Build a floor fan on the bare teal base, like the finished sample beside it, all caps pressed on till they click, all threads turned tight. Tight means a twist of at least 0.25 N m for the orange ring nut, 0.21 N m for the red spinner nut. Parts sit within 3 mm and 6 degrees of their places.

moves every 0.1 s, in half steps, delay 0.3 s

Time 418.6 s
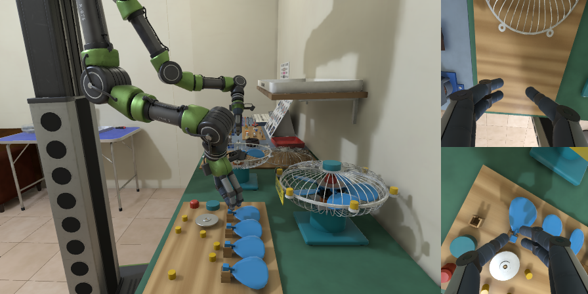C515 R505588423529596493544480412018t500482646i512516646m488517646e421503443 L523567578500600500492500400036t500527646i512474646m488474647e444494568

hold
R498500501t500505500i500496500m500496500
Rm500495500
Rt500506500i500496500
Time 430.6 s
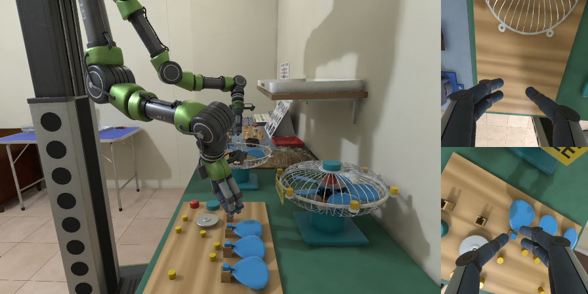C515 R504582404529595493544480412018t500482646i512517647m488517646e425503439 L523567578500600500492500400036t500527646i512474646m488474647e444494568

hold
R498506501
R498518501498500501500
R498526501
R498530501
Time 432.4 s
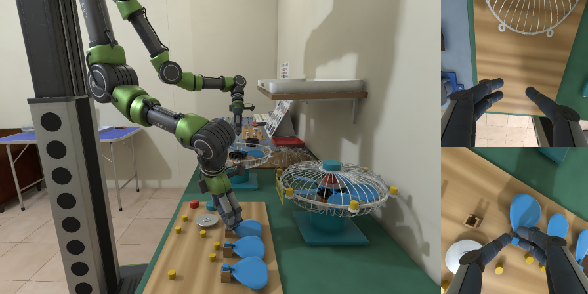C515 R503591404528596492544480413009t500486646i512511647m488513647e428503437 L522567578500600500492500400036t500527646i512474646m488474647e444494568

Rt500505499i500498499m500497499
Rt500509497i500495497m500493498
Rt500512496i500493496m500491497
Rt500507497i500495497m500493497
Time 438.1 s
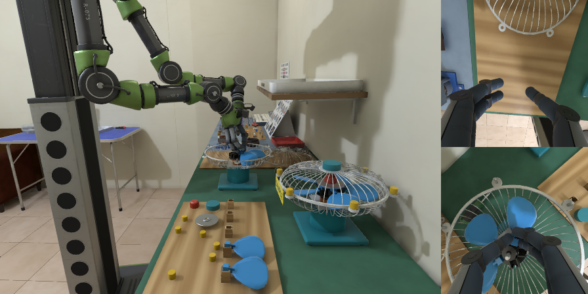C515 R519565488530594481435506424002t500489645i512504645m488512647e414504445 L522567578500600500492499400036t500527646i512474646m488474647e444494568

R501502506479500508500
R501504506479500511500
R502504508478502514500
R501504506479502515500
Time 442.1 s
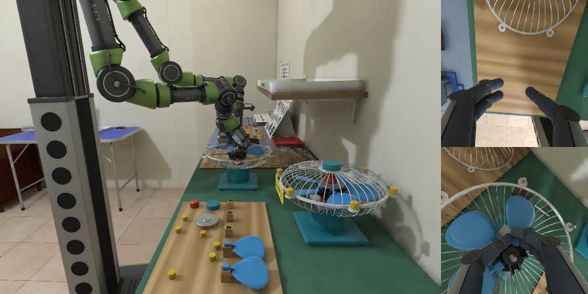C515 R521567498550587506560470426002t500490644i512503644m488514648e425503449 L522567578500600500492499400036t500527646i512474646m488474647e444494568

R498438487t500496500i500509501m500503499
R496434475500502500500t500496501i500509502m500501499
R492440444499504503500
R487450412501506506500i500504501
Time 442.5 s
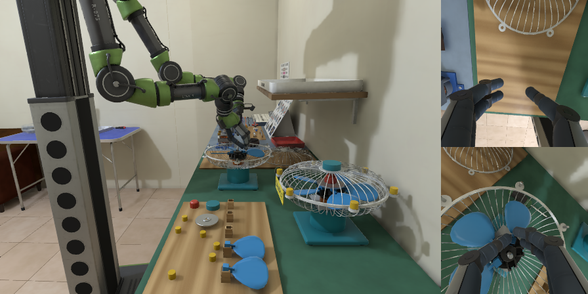C515 R521562498550587506560470426009t500486644i512508645m488517648e424503449 L522567578500600500492499400036t500527646i512474646m488474647e444494568

R481466379500510509500
R476482360500510509500
R473498350498510510500
R472510348498510510500
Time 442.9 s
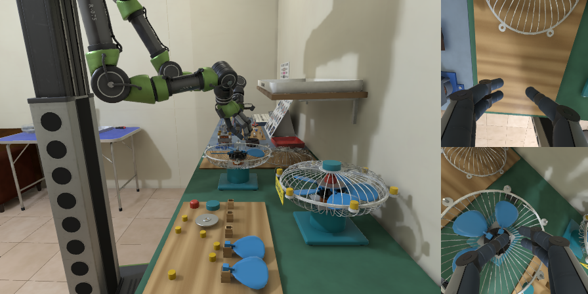C515 R520552487548588505559472424017t500483645i512516646m488517647e420504446 L522567578500600499492499400036t500527646i512474646m488474647e444494568

R470520349498512510500
R470526349497512508500
R469532350497510508500
R471534351497510508500
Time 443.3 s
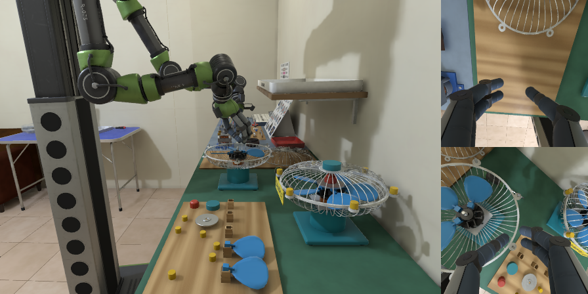C515 R516551461543590502556475421017t500483645i512516646m488517647e415504445 L522567578500600499492499400036t500527646i512474646m488474647e444494568

R470540352497510508500
R472544353496512509500
R470550353496512509500
R471552355496510509500
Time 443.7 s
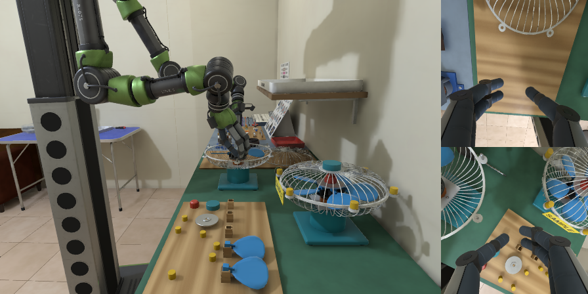C515 R511557435539592499552478418017t500483645i512516646m488517647e416504445 L522567578500600499492499400036t500527646i512474646m488474647e444494568

R470558358497510508500
R471564364497510508500
R474568379497508508500
R478568399496506506500
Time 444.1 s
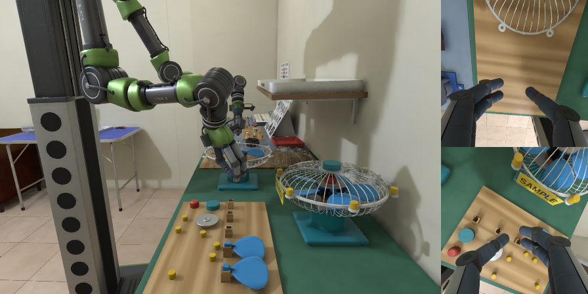C515 R507566410534594496548479415017t500483645i512516646m488517647e423503440 L523567578500600500492499400036t500527646i512474646m488474647e444494568

R485560427496504505500
R490548454497504504500
R494528479
hold
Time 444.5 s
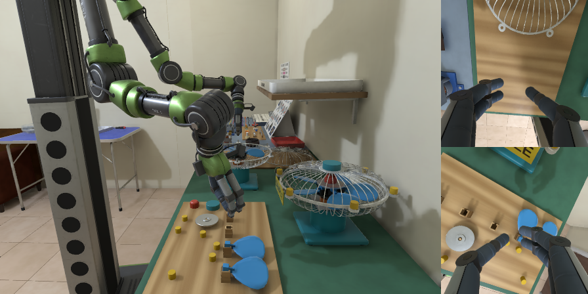C515 R503578389530595494545481413017t500483645i512516646m488517647e431501432 L523567578500600500492500400036t500527646i512474646m488474647e444494568

hold
hold
hold
hold
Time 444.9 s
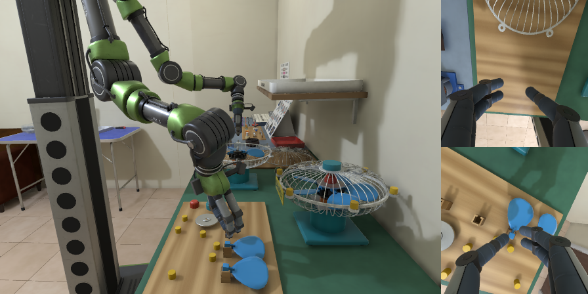C515 R502583385528596493544480412017t500483645i512516646m488517647e432501429 L523567578500600500492500400036t500527646i512474646m488474647e444494568

hold
R499498503
hold
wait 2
R498512501
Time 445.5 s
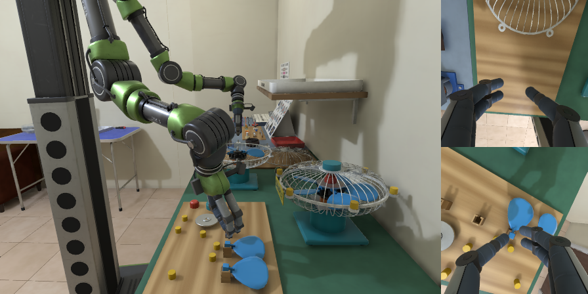C515 R502583385528596493544480412017t500483645i512516646m488517647e432501430 L523567578500600500492500400036t500527646i512474646m488474647e444494568

R498524501
R498530501
R498530501
R498528501
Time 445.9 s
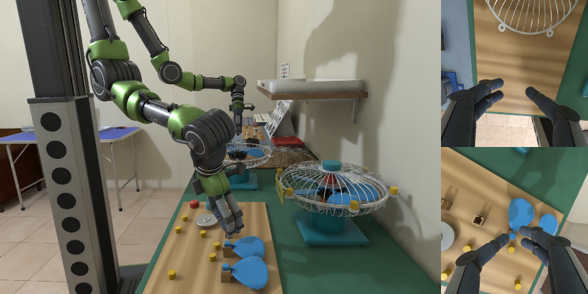C515 R502584385528596493544480412017t500483645i512516646m488517647e433501429 L522567578500600500492500400036t500527646i512474646m488474647e444494568

R498524501
R497516499
hold
hold
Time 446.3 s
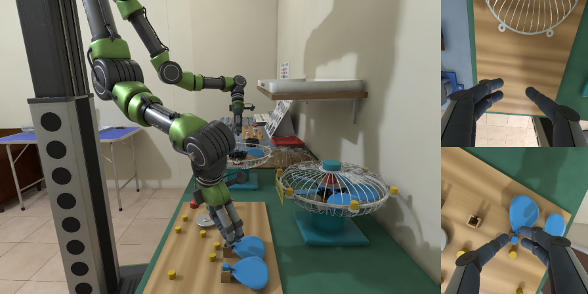C515 R502590385528596493544480412017t500483645i512516646m488517647e434500428 L523567578500600500492500400036t500527646i512474646m488474647e444494568

Rt500503501i500497501m500495500
Rt500504501i500496501
Rt500505500i500495500m500494500
Rt500500499i500494500m500494500
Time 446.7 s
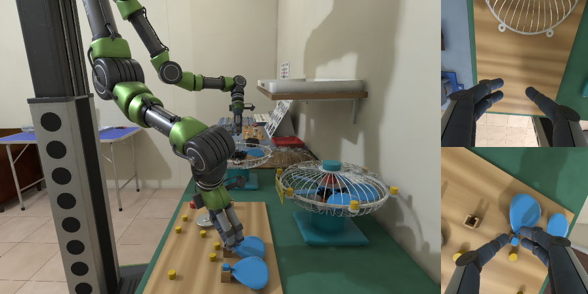C515 R502591385528596493544480412016t500483645i512516646m488516647e435500427 L523567578500600500492500400036t500527646i512474646m488474647e444494568

Ri500494500m500494500
Ri500494500m500500499
Ri500497499m500497499
Rt500505499i500497498m500495498
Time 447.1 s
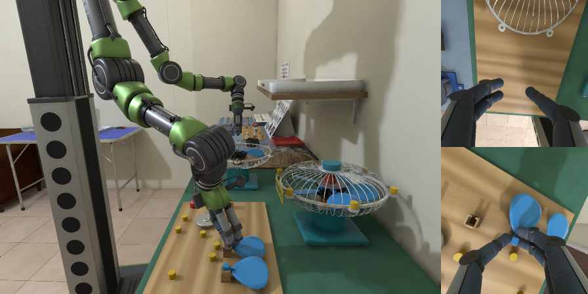C515 R502591385528596493544480412009t500485645i512510647m488511648e435500427 L522567578500600500492500400036t500527646i512474646m488474647e444494568

Rt500506498i500496497m500493498
Rt500506498i500496498
Rt500506498i500495498m500492497
Rt500506498
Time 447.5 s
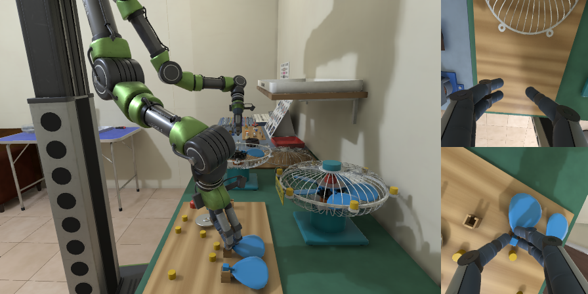C515 R502591385528596493544480412006t500486645i512508646m488511647e435500427 L523567578500600500492500400036t500527646i512474646m488474647e444494568

Ri500494497m500491496
Rt500506498i500493497m500490496
R496498502499500498500t500507497i500492496m500489495
R496494502498500492500i500493497m500490496
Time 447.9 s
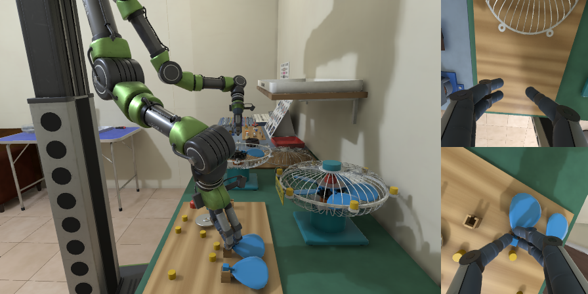C515 R502591385528596493544480412004t500488644i512508646m488511647e435500427 L523567578500600500492500400036t500527646i512474646m488474647e444494568

R495484503498500487500
R495464503500500487500
R495446507
R499432525503504496500t500504498i500496498m500493497
R504426547504512500500t500504499
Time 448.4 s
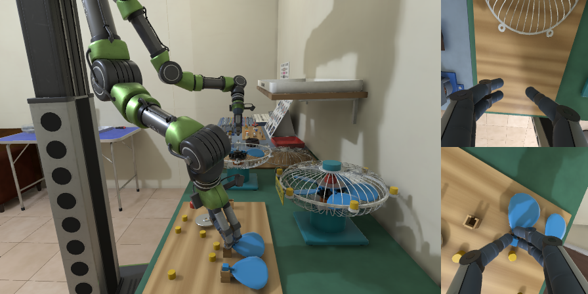C515 R502589385534594492542477412003t500489644i512507646m488510647e431501430 L523567577500600500492500400036t500527646i512474646m488474647e444494568

R511422580509520500500m500492497
R513422605511526499500t500506498i500496498
R514426625513530500500t500507497m500491497
R516432633515532499500t500508497i500495498
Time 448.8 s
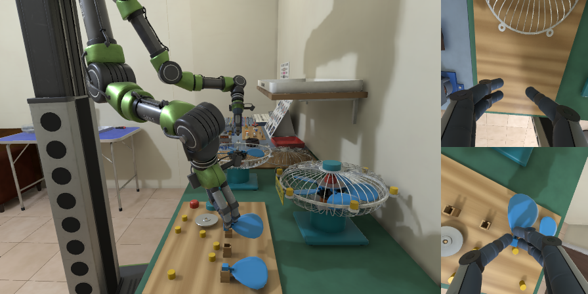C515 R502576392534594492537479409003t500488644i512506646m488510647e426503436 L522567578500600500492500400036t500527646i512474646m488474647e444494568

R519440639515534499500m500490496
R521448642517536498500
R523454643518536500500
R526460644518536500500
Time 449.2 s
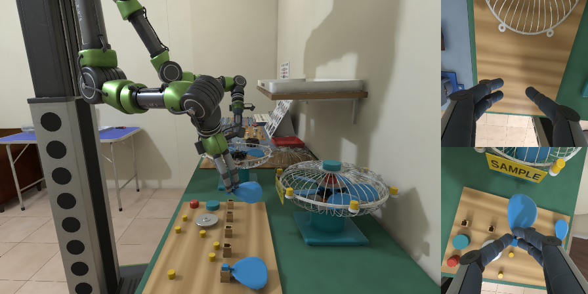C515 R505564415533594493519486403002t500489644i512506646m488510647e416504445 L522567578500600500492500400036t500527646i512474646m488474647e444494568

R529464645518536500500
R528470647518536500500
R530476646515536499500
R530484648515536499500
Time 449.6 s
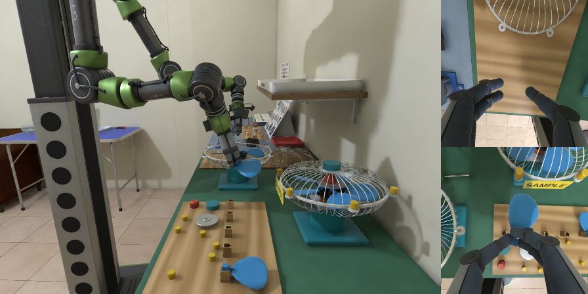C515 R510557440530595494497495400000t500489644i512502644m488511647e408503447 L522567578500600500492500400036t500527646i512474646m488474647e444494568

R530496648516536501500
R531508646518536500500
R529522631515532499500
R525532611513528500500
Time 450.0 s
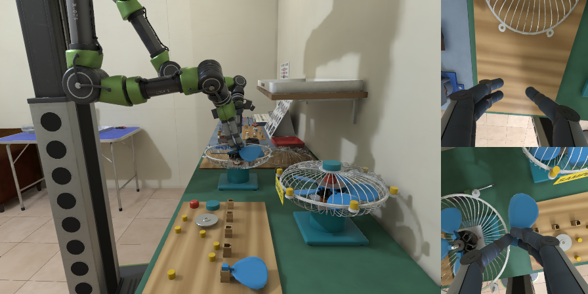C515 R515554466529596496475503403000t500490644i512501644m488511647e408503445 L522567578500600500492500400036t500527646i512474646m488474647e444494568

R516536580509520500500
R510534551506512499500
R504524525
hold
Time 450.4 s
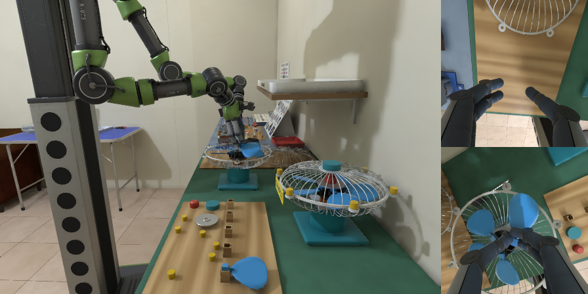C515 R519558486527596498458510410000t500490644i512501644m488511647e414504445 L523567578500600500492500400036t500527646i512474646m488474647e444494568

hold
hold
hold
hold
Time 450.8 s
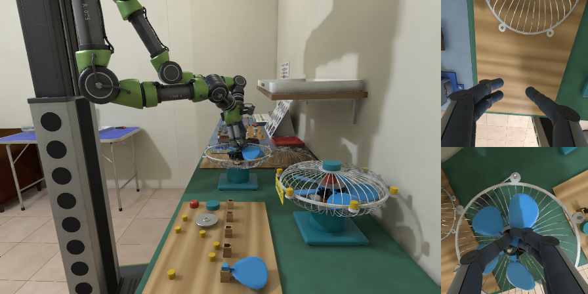C515 R520562489528596499457511411000t500490644i512501644m488511647e415504445 L522567578500600500492500400036t500527646i512474646m488474647e444494568

R499500498
R498500496
hold
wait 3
R500498500498502505500
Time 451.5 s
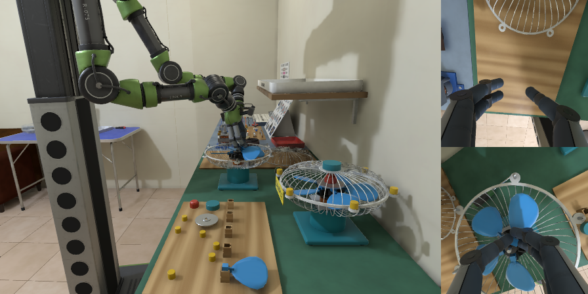C515 R520562489528596499457512411000t500490644i512501644m488511647e415504445 L522567578500600500492499400036t500527646i512474646m488474647e444494568

R500498500496506511500
R500498500497506515500
R499500498498506514500
R499502498
R498508496
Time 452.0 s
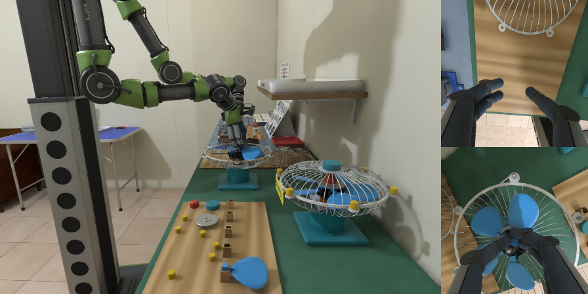C515 R520562489524597497455509411000t500490644i512501644m488511647e417504446 L522567578500600500492500400036t500527646i512474646m488474647e444494568

R496512497i500498499m500488495
R497512499
R497510499
R499508498
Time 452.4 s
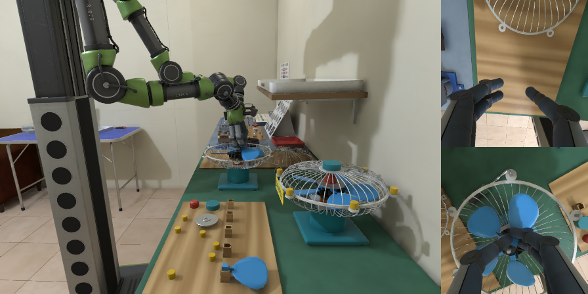C515 R520563489519598496452506412000t500490644i512501644m488511647e419504446 L523567578500600500492499400036t500527646i512474646m488474647e444494568

R497504495500502500500
R495502494498504501500
R492500493497510499500
R493498495495512496500
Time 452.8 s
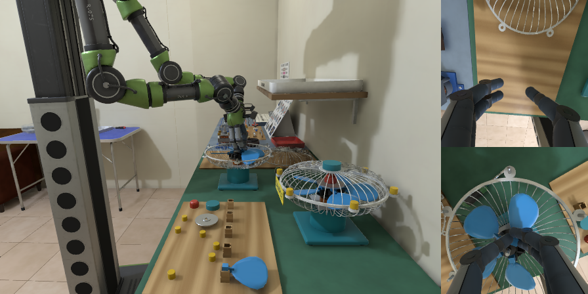C515 R520565489519598496452506412000t500489644i512501644m488511647e419504446 L522567578500600500492499400036t500527646i512474646m488474647e444494568

R495498496493510495500
R499498498491506496500
R500500500488504499500
R500502504485502501500
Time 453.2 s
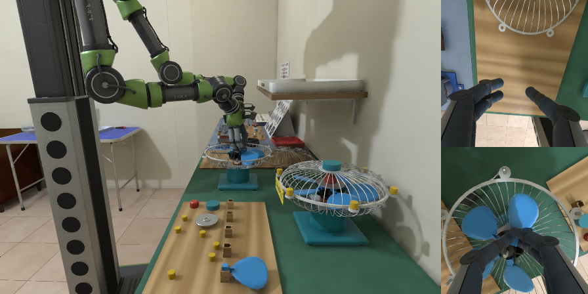C515 R519565488519598493448505415000t500489644i512501644m488511647e418504446 L523567578500600500492499400036t500527646i512474646m488474647e444494568

R498502505480502505500
R499504507479502508500
R501502506479502511500
R501504506477502512500
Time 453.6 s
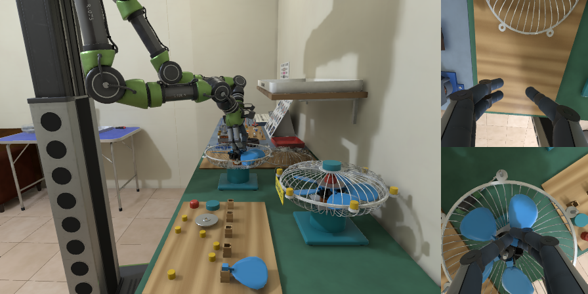C515 R519565488520597485446498416000t500489644i512501644m488510647e420504447 L522567578500600500492499400036t500527646i512474646m488474647e444494568

R501504506478502514500
R499504507480502513500
R501504506481502512500
R500506504483500511500
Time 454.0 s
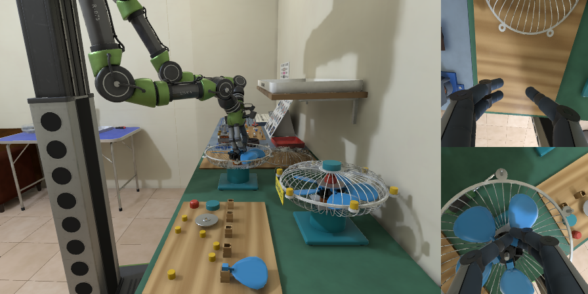C515 R519566489513595472445484418000t500489644i512501644m488510647e426503451 L523567578500600500492500400036t500527646i512474646m488474647e444494568

R501506502487500509500
R501504502493500508500
hold
R497502499499500503500
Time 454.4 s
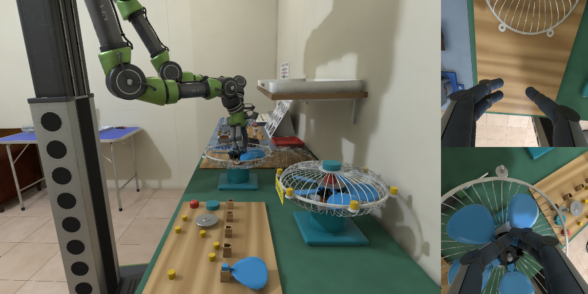C515 R520567490506592461446471421000t500490644i512501644m488511647e432502455 L523567578500600500492499400036t500527646i512474646m488474647e444494568

hold
hold
hold
R500502500500488500500
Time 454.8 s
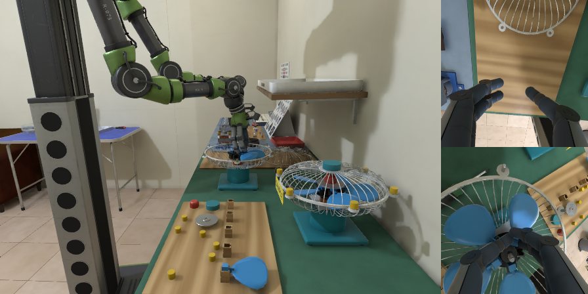C515 R520567490504591459447467422000t500490643i512501644m488511647e434501456 L522567578500600500492499400036t500527646i512474646m488474647e444494568

R501502502500474500500
R503502505500450500500
R505500509500432500500
R505502513500420500500
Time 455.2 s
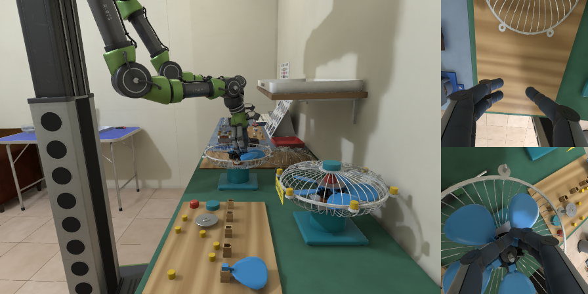C515 R520567490506591459452467419000t500490643i512501644m488511647e434501456 L522567578500600499492499400036t500527646i512474646m488474647e444494568

R505502513502416499500
R501502515502414499500
R499500516502414499500
R497502517500414500500
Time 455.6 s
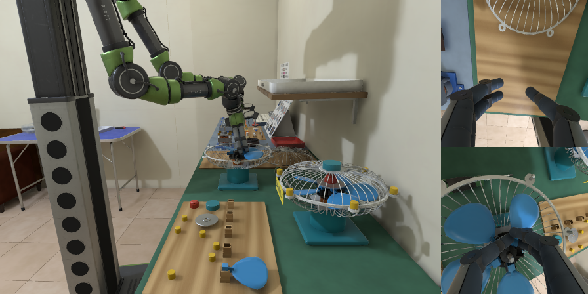C515 R522567493523591465491466406000t500490643i512501644m488511647e432502454 L522567578500600500492499400036t500527646i512474646m488474647e444494568

R497502515501414502500t500505499m500487495
R494502514501420502500
R493500513501430502500
R493502508500450500500
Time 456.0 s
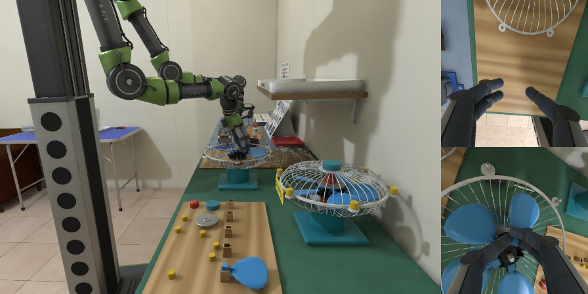C515 R522567496537591481538467414000t500490643i512501644m488511647e431502453 L522567578500600500492499400036t500527646i512474646m488474647e444494568

R494502505500468500500t500504499i500499500m500490496
R496502502500484500500t500501500i500499500m500496499
R499500498t500499500i500501500m500501500
R500496496t500497500i500502500m500502500
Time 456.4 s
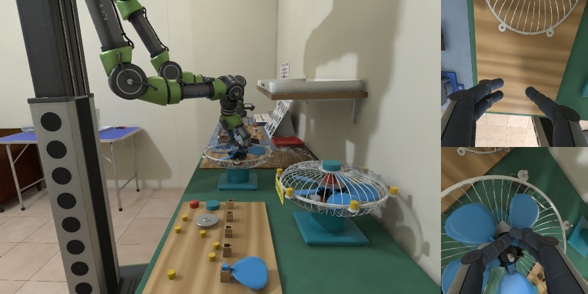C515 R522567498541591494565467431000t500490644i512501644m488511648e432502453 L522567578500600500492499400036t500527646i512474646m488474647e444494568

R500488496t500496500i500504500m500503499
R498470496t500496500i500504500
R498452496t500496500i500504500m500503500
R498440487t500496501i500510502m500503500
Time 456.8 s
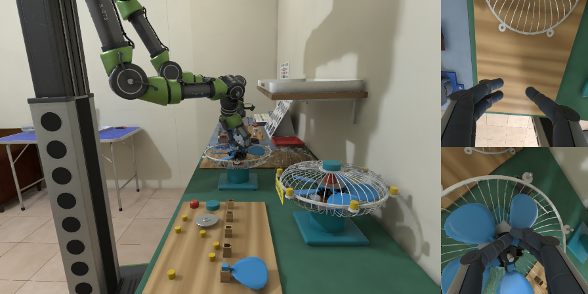C515 R522567498541591496567467433003t500488644i512503644m488514648e432502453 L523567578500600499492499400036t500527646i512474646m488474647e444494568

R497436472500502500500i500510502
R493442438503506501500t500498501i500509502m500501499
R488450405503508501500
R483468374504512503500i500503501
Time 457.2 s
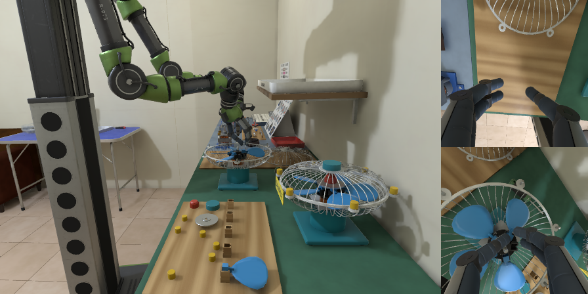C515 R522558496541591496567467433013t500484645i512511645m488517647e431502452 L522567578500600499492499400036t500527646i512474646m488474647e444494568

R478484354502512504500
R475500345501514502500t500499500
R472508344501512502500i500501500
R471518346501512502500
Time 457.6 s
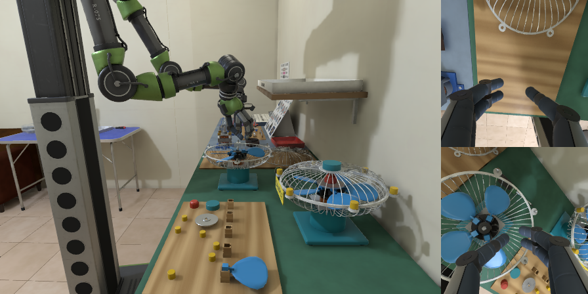C515 R520551477539592495563470428017t500483645i512516646m488517647e425503447 L522567578500600499492499400036t500527646i512474646m488474647e444494568

R471522346501512502500
R471528346501514502500
R471532346501514502500
R471534346501512502500
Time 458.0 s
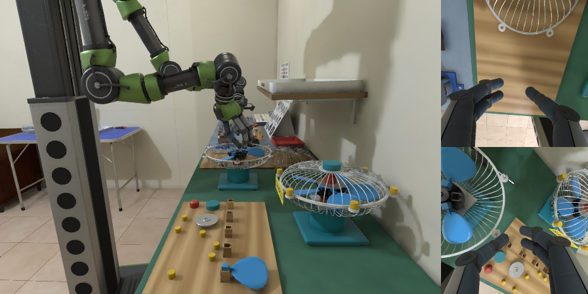C515 R515553450538592494558471424018t500482645i512517647m488517647e418504445 L522567578500600499492499400036t500527646i512474646m488474647e444494568

R471536346500512504500
R472538348500512504500
R472542348500512504500
R472544348502510504500
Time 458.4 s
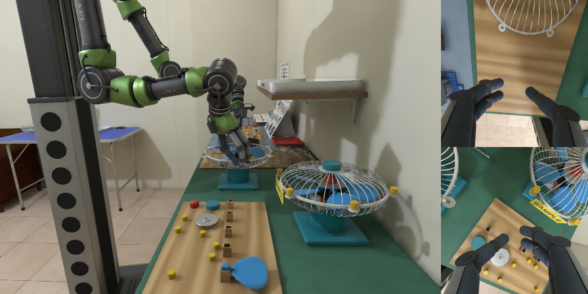C515 R511559423536593493552473419018t500482645i512517647m488517647e419504444 L522567578500600499492499400036t500527646i512474646m488474647e444494568

R470546349502510504500
R469550350501510506500
R469554354501508506500
R471556369501508506500
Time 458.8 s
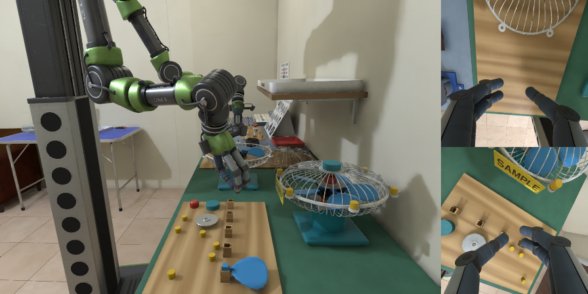C515 R506567396534594493548476415018t500482645i512517647m488517647e426503437 L523567578500600500492499400036t500527646i512474646m488474647e444494568

R475556389501506506500
R483550421
R488542450499502503500
R493526477
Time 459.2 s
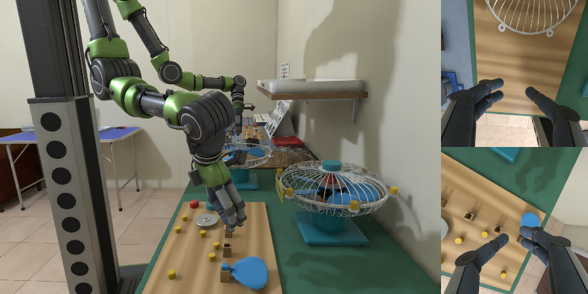C515 R502577373530595493544479413018t500482645i512517647m488517647e436499423 L523567577500600500492500400036t500527646i512474646m488474647e444494568

hold
R497500499
R498496501500500500500
hold
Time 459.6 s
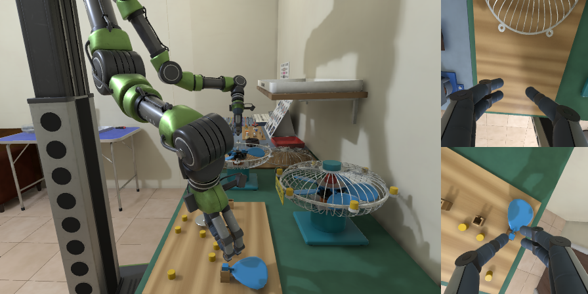C515 R500583366529595492544480413018t500482645i512517647m488517647e439496417 L523567577500600500492500400036t500527646i512474646m488474647e444494568

R498500501
R496512502
R496522502
R496528502
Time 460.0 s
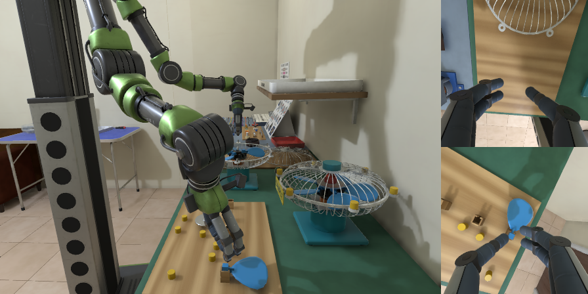C515 R500583366529595492544480413018t500482645i512517647m488517647e439496417 L522567578500600500492500400036t500527646i512474646m488474647e444494568

R496530502
R496528502
R498524501
R498514501
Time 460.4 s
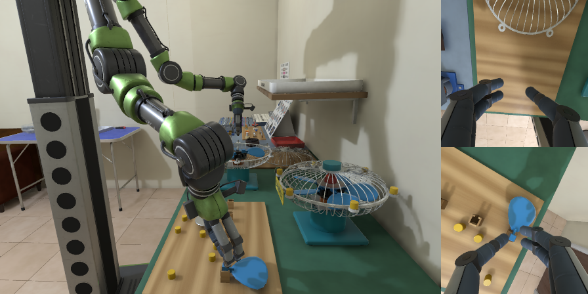C515 R500587366529595493544480412018t500482645i512517647m488517647e440495415 L523567578500600500492500400036t500527646i512474646m488474647e444494568

R498506501
hold
Rt500503500i500496500m500496500
Rt500504500i500495500m500495500
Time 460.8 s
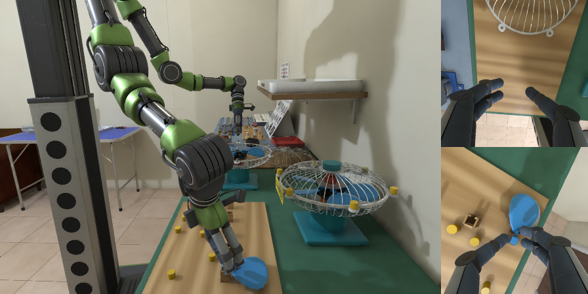C515 R500591366529595493544480413018t500482645i512517647m488517647e442494414 L523567577500600500492500400036t500527646i512474646m488474647e444494568

Ri500495500
Rt500499500i500495500m500495500
Ri500495500m500495500
Ri500495500m500495500
Ri500495500m500499500
